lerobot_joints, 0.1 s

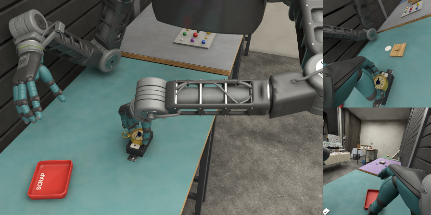R joints -1 16 22 130 55 -82 4, 468 -273 166, 19 50 -84, 95 10 28, 96, tips 15 -12 123, 21 106 124, 4 106 125, -13 107 122. L joints 72 18 -92 95 104 -63 -60, 369 -86 44, 0 1 -100, 62 78 1, 42, tips 16 -17 124, 24 -75 125, 5 -74 125, -10 -43 56. Torso joints 390. Base. Camera 956 187 660, -73 -26 -63, -33 94 0
{"right_j1.pos": -1.4, "right_j2.pos": 16.4, "right_j3.pos": 21.7, "right_j4.pos": 130.5, "right_j5.pos": 55.4, "right_j6.pos": -81.8, "right_j7.pos": 4.3, "right_grip.pos": 100, "right_thumb_x.pos": 14.9, "right_thumb_y.pos": -12.0, "right_thumb_z.pos": 123.1, "right_index_x.pos": 21.1, "right_index_y.pos": 105.6, "right_index_z.pos": 124.2, "right_middle_x.pos": 3.9, "right_middle_y.pos": 106.3, "right_middle_z.pos": 125.3, "right_ring_x.pos": -12.6, "right_ring_y.pos": 106.7, "right_ring_z.pos": 121.6, "left_j1.pos": 72.3, "left_j2.pos": 18.0, "left_j3.pos": -92.1, "left_j4.pos": 94.6, "left_j5.pos": 103.9, "left_j6.pos": -62.7, "left_j7.pos": -60.1, "left_grip.pos": 44, "left_thumb_x.pos": 16.4, "left_thumb_y.pos": -17.2, "left_thumb_z.pos": 124.5, "left_index_x.pos": 23.9, "left_index_y.pos": -74.7, "left_index_z.pos": 125.4, "left_middle_x.pos": 5.1, "left_middle_y.pos": -74.2, "left_middle_z.pos": 125.1, "left_ring_x.pos": -10.1, "left_ring_y.pos": -42.7, "left_ring_z.pos": 55.7, "t1.pos": 390.2, "forward.pos": 0.0, "left.pos": 0.0, "turn_left.pos": 0.0}

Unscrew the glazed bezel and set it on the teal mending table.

{"right_j1.pos": -1.4, "right_j2.pos": 16.4, "right_j3.pos": 21.7, "right_j4.pos": 130.4, "right_j5.pos": 55.4, "right_j6.pos": -81.8, "right_j7.pos": 4.3, "right_grip.pos": 100, "right_thumb_x.pos": 14.9, "right_thumb_y.pos": -12.0, "right_thumb_z.pos": 123.1, "right_index_x.pos": 21.1, "right_index_y.pos": 105.6, "right_index_z.pos": 124.3, "right_middle_x.pos": 3.9, "right_middle_y.pos": 106.3, "right_middle_z.pos": 125.3, "right_ring_x.pos": -12.6, "right_ring_y.pos": 106.7, "right_ring_z.pos": 121.6, "left_j1.pos": 73.4, "left_j2.pos": 23.4, "left_j3.pos": -94.8, "left_j4.pos": 104.0, "left_j5.pos": 90.6, "left_j6.pos": -50.2, "left_j7.pos": -31.3, "left_grip.pos": 28, "left_thumb_x.pos": 21.4, "left_thumb_y.pos": -67.2, "left_thumb_z.pos": 103.5, "left_index_x.pos": 20.9, "left_index_y.pos": -48.7, "left_index_z.pos": 117.4, "left_middle_x.pos": 5.1, "left_middle_y.pos": -49.2, "left_middle_z.pos": 115.1, "left_ring_x.pos": -10.1, "left_ring_y.pos": -42.8, "left_ring_z.pos": 55.6, "t1.pos": 390.1, "forward.pos": 0.1, "left.pos": 0.1, "turn_left.pos": 0.0}
